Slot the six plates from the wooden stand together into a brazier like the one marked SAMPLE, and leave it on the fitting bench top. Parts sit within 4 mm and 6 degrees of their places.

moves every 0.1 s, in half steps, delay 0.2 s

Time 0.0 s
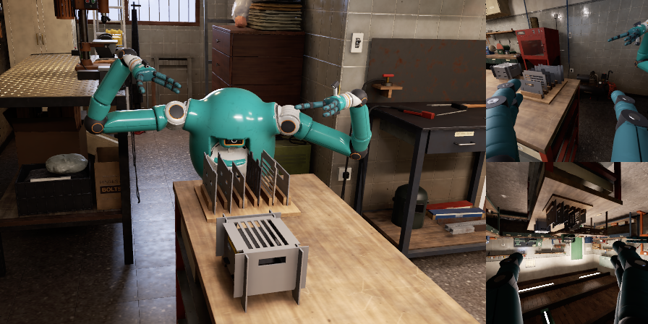C519 R428573663564536432572504570126t500425646i512574647m488574647e355618705 L563588665419509442443509581126t500575645i512426647m488426647e625645738

hold
R500494500 L500494500e498502491
R500482502e492478521 L500482502e494498478
R499468504e489460535 L502468502e491488472
R499456504498500500500e490448533 L502456502498500500500e491476472
R500444502e492438531 L500446502e494462470
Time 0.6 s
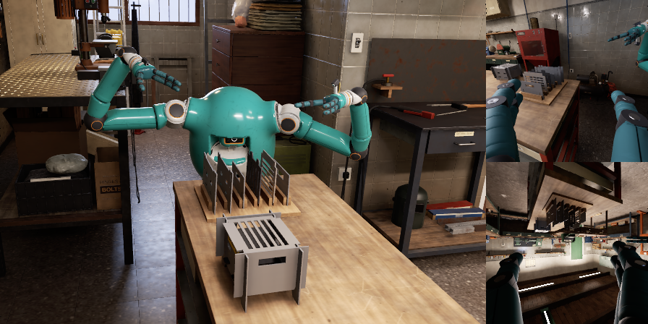C519 R428571663564536432572504569126t500425646i512574647m488574647e354616707 L563586665419508442443509581126t500575645i512426647m488426647e625645735

R500444500e493436527 L500444500e497458473
R500452500e496444522 L500450500e496460481
R500456502e497452518 L500456500e494464487
R500454502e497450518 L500456502e494462489
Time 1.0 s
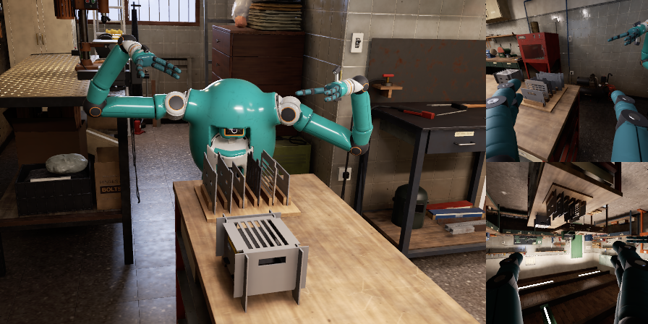C519 R428559663564536432572505569126t500425646i512574647m488574647e352603714 L563574666419508442443510581126t500575645i512426647m488426647e624637729

R500458500e499452518 L500458500e494464491
R500460500e498454520 L500460500e492464490
R500462498e498454522 L500460498e489466492
R501474496e498462522 L501474496e484474497
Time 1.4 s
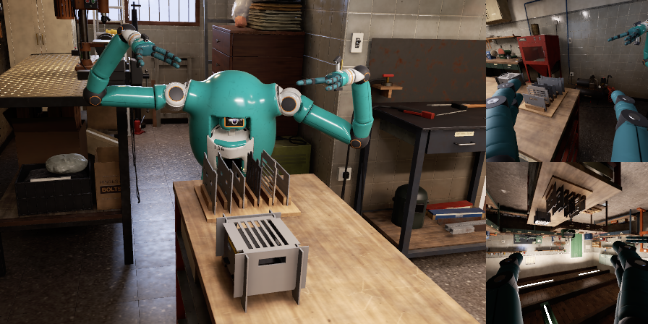C519 R428550664564536432572505569126t500425646i512574647m488574647e352592718 L563565666419508442443510582126t500575645i512426647m488426647e622629726

R499494494502500500500e497480518 L501492496502500500500e486490497
Re498494510 L501502496e494500497
Le501502496
hold
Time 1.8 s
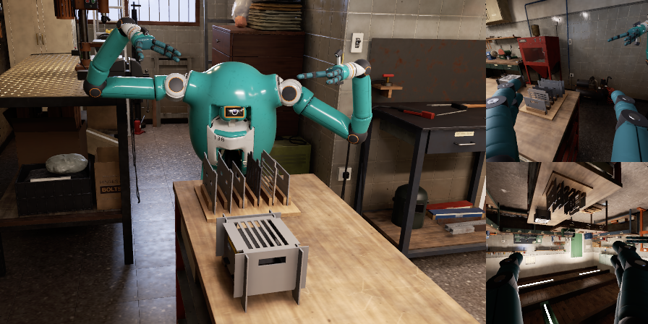C519 R428546663564537432572504570126t500425646i512574647m488574647e351585723 L563561665419508442443509582126t500575645i512426647m488426647e619624725

hold
E500557
hold
hold
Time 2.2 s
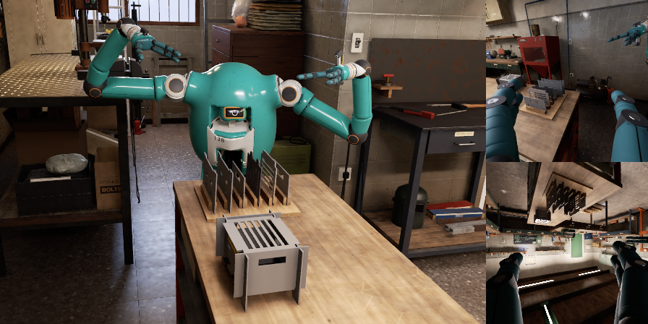C519 R428545663564536432572504570126t500425646i512574647m488574647e351585723 L563560665419508442443509582126t500575645i512426647m488426647e620625725

hold
R500500500
hold
hold
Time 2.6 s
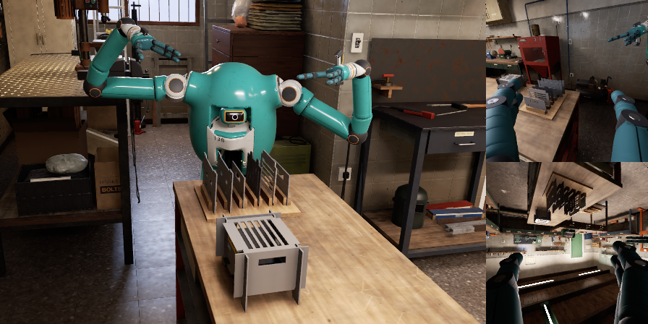C519 R428545663564536432572504570126t500425646i512574647m488574647e351585723 L563560665419508442443509582126t500575645i512426647m488426647e620624725

E489511
E466532
E445553
E440558
E456542
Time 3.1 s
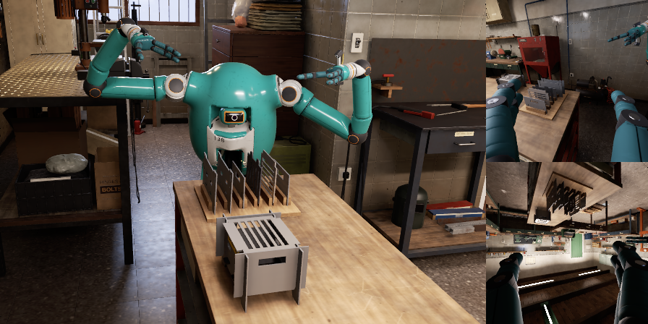C519 R428546663564536432572505570126t500425646i512574647m488574647e351585723 L563560665419508442443509582126t500575645i512426647m488426647e620624725

hold
hold
hold
hold
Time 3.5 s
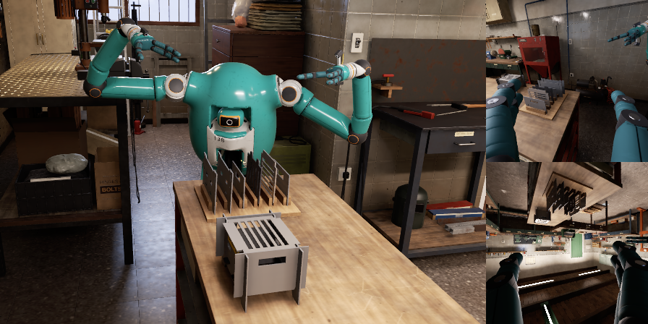C519 R428546663564536432572504570126t500425646i512574647m488574647e351585723 L563560665419508442443509582126t500575645i512426647m488426647e620624725

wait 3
B500501499
B500503498
B499505497
B499506496
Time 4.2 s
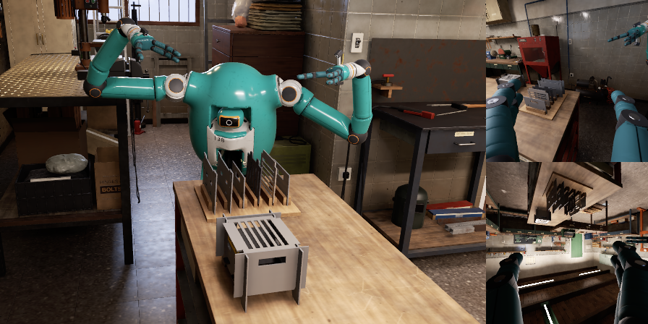C519 R428546663564536432572504569126t500425646i512574647m488574647e351585723 L563560665419508442443509582126t500575645i512426647m488426647e620624725

B498508494
B498510493
B498512492
B498514490
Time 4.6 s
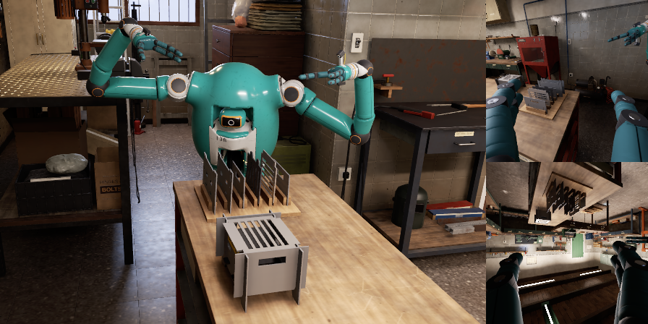C519 R429546664563536431573504568126t500425646i512574647m488574647e353585725 L565560664418508444444509583126t500575645i512426647m488426647e622624723

B498516489
B497517488
B497519487
B497520486
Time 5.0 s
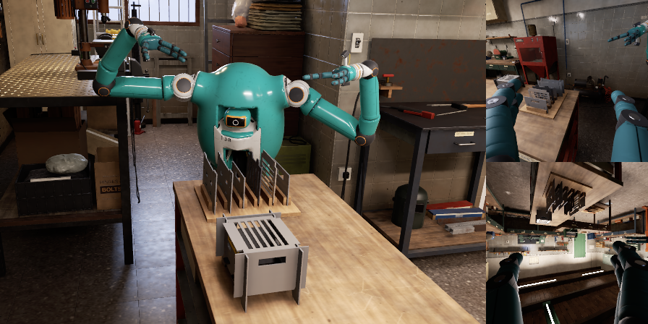C519 R433546667560536429575504566126t500425646i512574647m488574647e358585730 L568560663416508446447509584126t500575645i512426647m488426647e627624720

B496522485
B496524483
B496526482
B496527481
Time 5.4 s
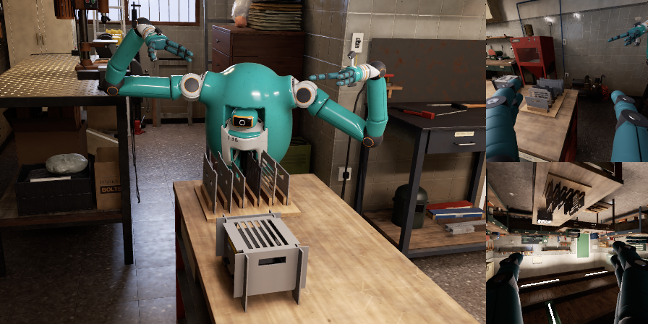C519 R438546670557536427578504563126t500425646i512574647m488574647e366585736 L573560661414508450450509586126t500575645i512426647m488426647e634624716

B496528480
B495530479
B495531479
B495532478
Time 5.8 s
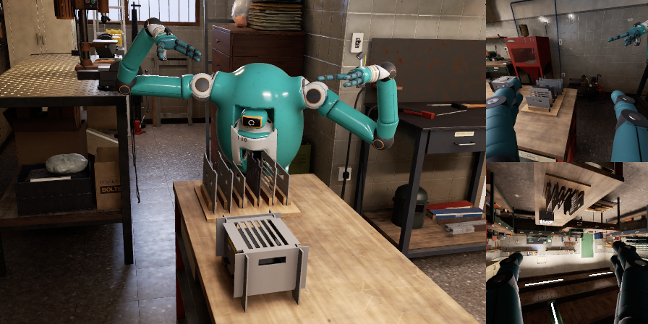C519 R445545675553536423581504558126t500425646i512574647m488574647e376585745 L579560657411508455456509589126t500575645i512426647m488426647e643624709

B495533477
B495534476
B495536475
B494537475
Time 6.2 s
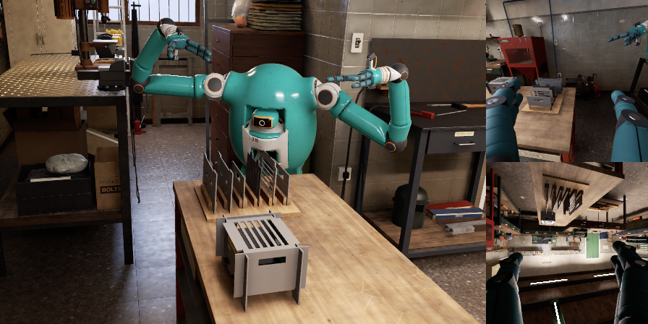C519 R453546680548536420585504553126t500425646i512574647m488574647e389585754 L586560653408508461462509592126t500575645i512426647m488426647e653624701

B494537474
B494538474
B495539473
B495539473
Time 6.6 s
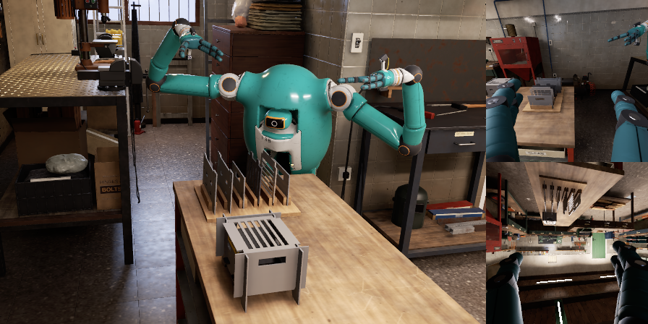C519 R463545685541536416589505546126t500425646i512574647m488574647e405585763 L594560648406508468469509595126t500575645i512426647m488426647e663624690

B494540472
B494540472
B494541471
B494541471
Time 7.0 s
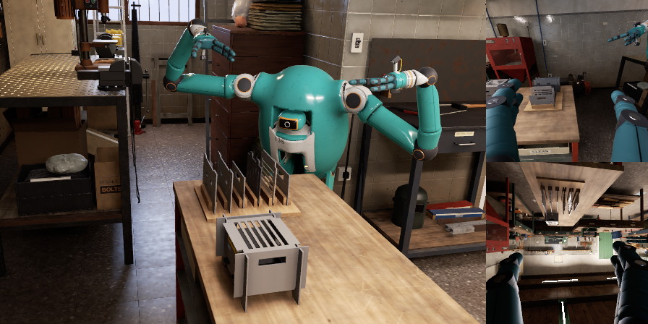C519 R474546689534536413592504538126t500425646i512574647m488574647e423585772 L601560641403508476477509597126t500575645i512426647m488426647e674624678

B494542471
B494541472
B494542471
B494542471
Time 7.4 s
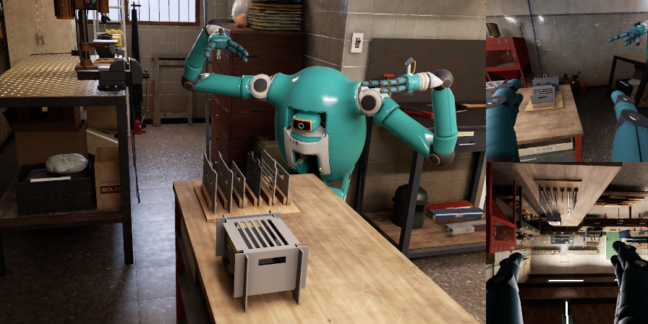C519 R486545692527536411595505530126t500425646i512574647m488574647e442585780 L609560634402508485485509598126t500575645i512426647m488426647e684624664

B494541471
B494541472
B494541471
B494540472
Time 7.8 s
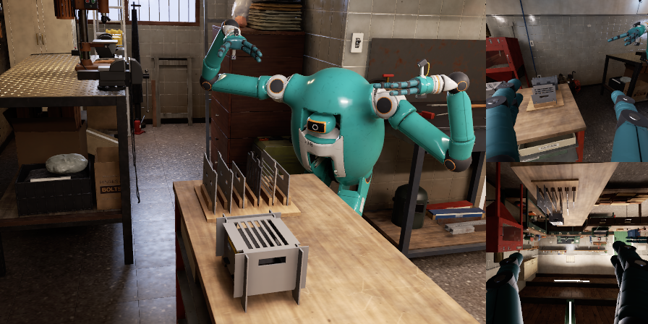C519 R498545695519536409597505522126t500425646i512574647m488574647e462585786 L615560626401508493494509599126t500575645i512426647m488426647e693624649

B494540472
B494540473
B494539473
B494538473
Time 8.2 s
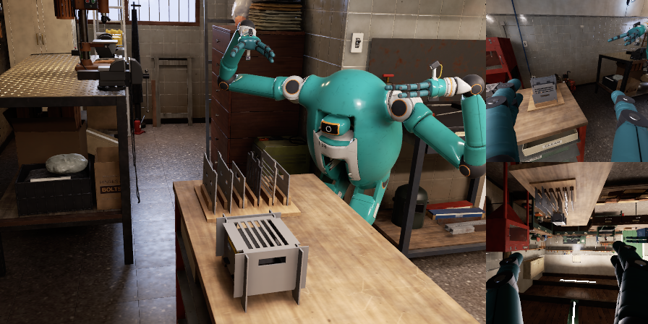C519 R510545696511536407599504514126t500425646i512574647m488574647e482585790 L621560618400508502502509600126t500575645i512426647m488426647e701624634

B494537474
B495536475
B495535476
B495534476
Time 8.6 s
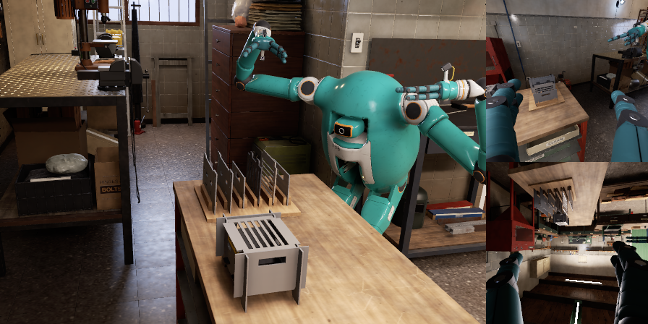C519 R522545697504536407600505506126t500425646i512574647m488574647e501585792 L626560610401508509510509599126t500575645i512426647m488426647e707624620

B495533477
B495532478
B495531479
B495529480
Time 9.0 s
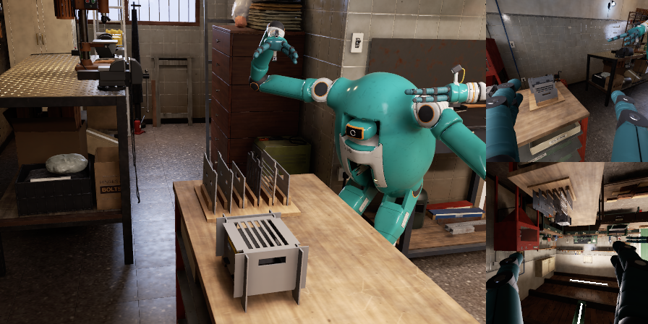C519 R532545696497536407600504499126t500425646i512574647m488574647e518585793 L629560602402508516517509598126t500575645i512426647m488426647e711624606

B496528480
B496526481
B496525482
B496523484
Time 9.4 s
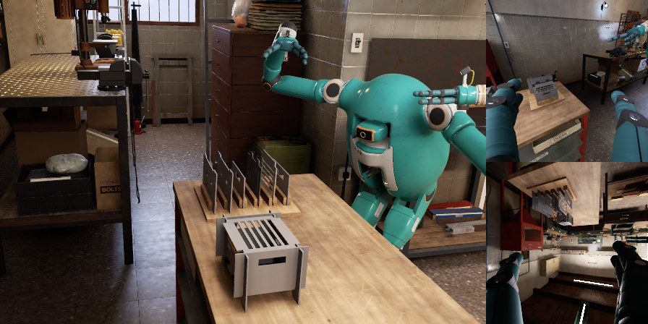C519 R540545695491536407600505493126t500425646i512574647m488574647e533585792 L632560595403508522523509597126t500575645i512426647m488426647e714624594

B497521485
B497520486
B497519487
B497517489
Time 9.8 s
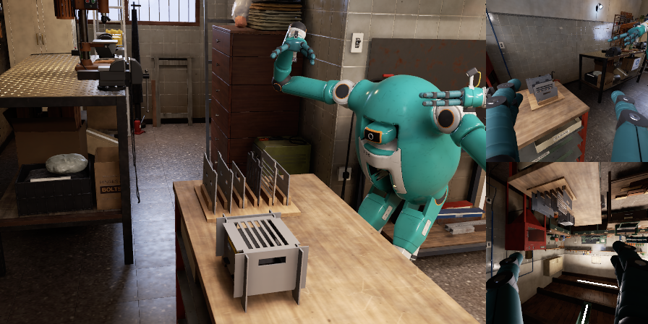C519 R547545694487536408599505488126t500425646i512574647m488574647e544585792 L634560590404508527528509596126t500575645i512426647m488426647e715624585

B497515490
B498513491
B498511492
B498510493
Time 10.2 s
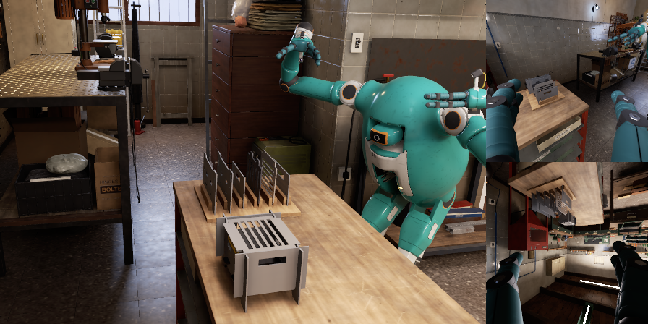C519 R552545693484536408599505484126t500425646i512574647m488574647e553585791 L635560586405508530531509595126t500575645i512426647m488426647e717624578

B499508495
B499506496
hold
B500501498
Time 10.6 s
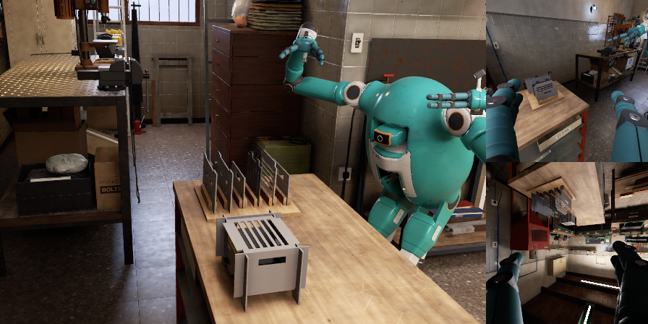C519 R555545692482536409598505483126t500425646i512574647m488574647e558585790 L636560584406508532533509594126t500575645i512426647m488426647e717624574

hold
hold
hold
hold
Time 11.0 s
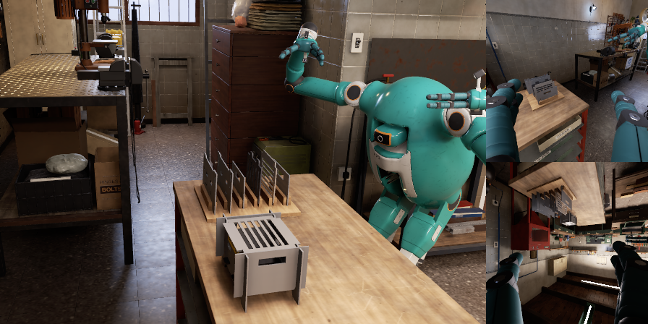C519 R554545693482536409598504482126t500425646i512574647m488574647e559585790 L636560584406508532533509594126t500575645i512426647m488426647e717624573

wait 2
B501501500
B502503498
B504507497
B506510495
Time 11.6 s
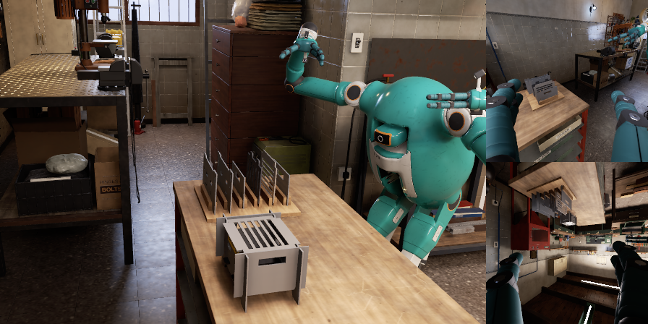C519 R555545692482536409598505482126t500425646i512574647m488574647e559585790 L636560583406508532533509594126t500575645i512426647m488426647e717624572

B508514494
B510517492
B512520491
B514522489
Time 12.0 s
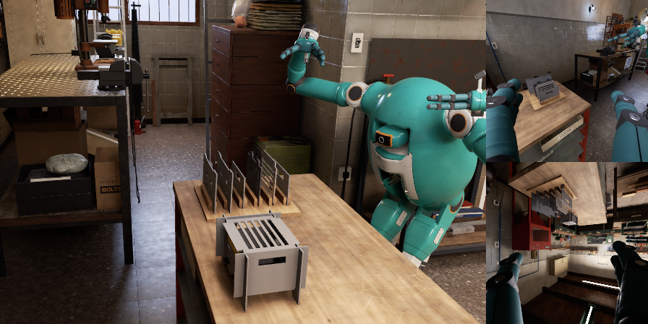C519 R555545689480536409598504481126t500425646i512574647m488574647e560585786 L634560578406508534535509593126t500575645i512426647m488426647e715624567

B516525488
B518528487
B519530486
B520532484
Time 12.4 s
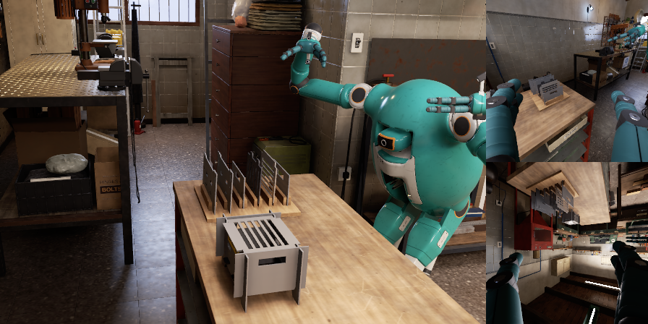C519 R555545681477536410597504477126t500425646i512574647m488574647e564585779 L630560568407508537538509592126t500575645i512426647m488426647e712624555

B521534483
B522535483
B523536483
B523538482
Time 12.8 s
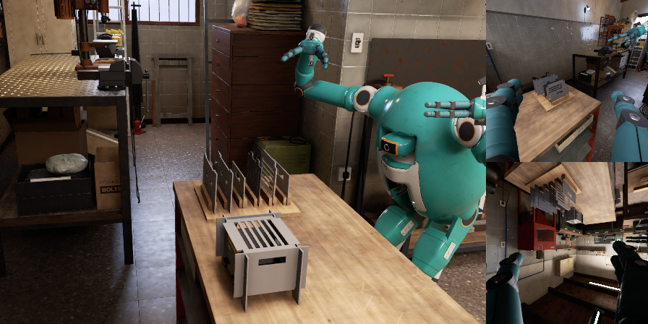C519 R555545669473536411596505473126t500425646i512574647m488574647e568585767 L625560553409508541542509590126t500575645i512426647m488426647e705624537

B524539481
B525539481
B525539482
B524539482
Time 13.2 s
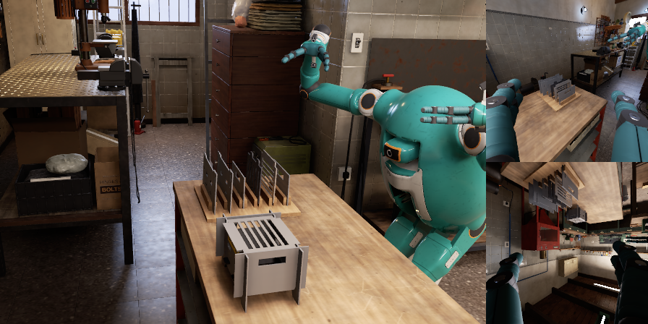C519 R554545656468536412594505467126t500425646i512574647m488574647e572585754 L617560536412508546547509588126t500575645i512426647m488426647e697624516

B524539481
B524538482
B523537482
B522536483
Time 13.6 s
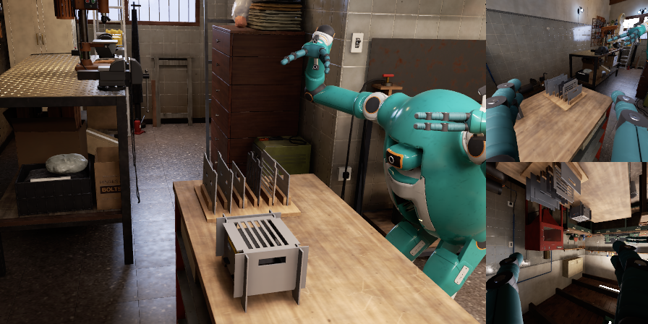C519 R552545643463536414592505462126t500425646i512574647m488574647e576585739 L609560520414508551552509585126t500575645i512426647m488426647e687624495

B521534484
B521532485
B519530485
B517528486
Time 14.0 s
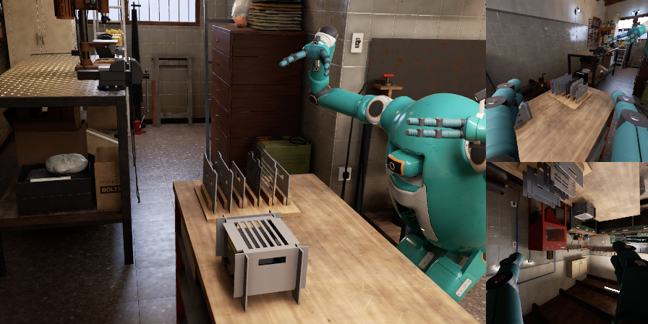C519 R550545631459536416590505458126t500425646i512574647m488574647e579585726 L601560505417508555556509582126t500575645i512426647m488426647e677624476

B516525488
B514523489
B512520491
B510517492
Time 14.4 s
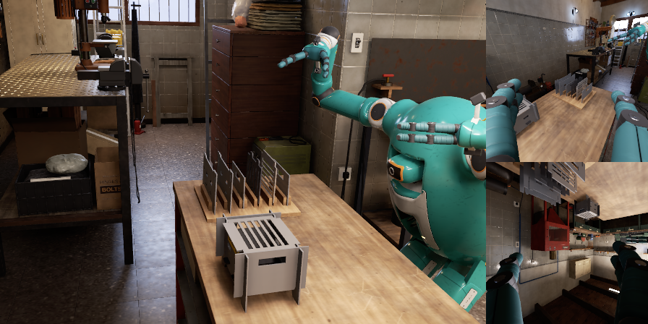C519 R548545622456536418589505454126t500425646i512574647m488574647e580585715 L593560494419508559559509580126t500575645i512426647m488426647e668624461

B509514493
B507511495
B504507497
B502503498
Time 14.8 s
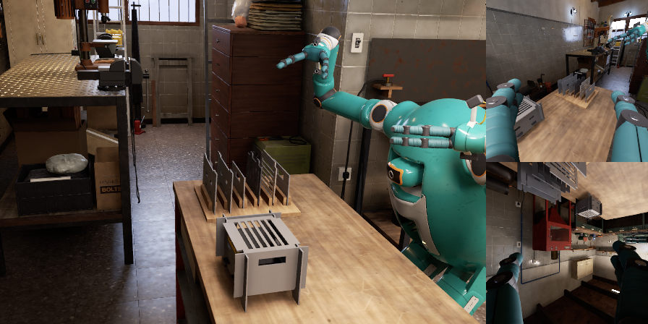C519 R546545617454536419588505452126t500425646i512574647m488574647e581585708 L589560488421508561561509579126t500575645i512426647m488426647e663624452

hold
hold
hold
hold
